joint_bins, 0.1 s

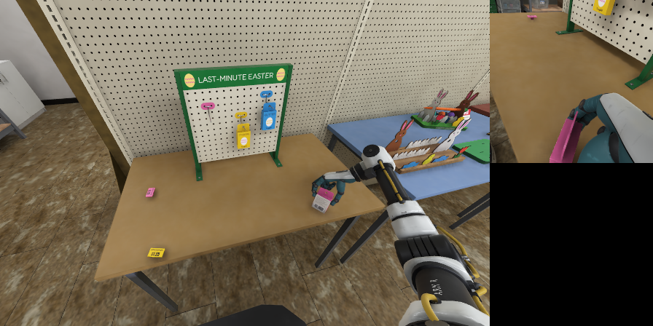R joints 28 51 70 90 -94 -37, 445 -445 867, -27 37 -89, 80 59 0, 54, tips 15 11 124, 23 81 126, 6 81 125, -10 40 66, -22 39 60. Torso joints 324. Base. Head -15 38. Camera 100 -28 1432, 73 -20 -66, -25 -97 1

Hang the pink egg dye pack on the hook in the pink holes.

128 128 128 128 128 128 144 128 128 128 127 127 128 128 128 128 128 128 128 128 128 128 128 128 128 128 128 128
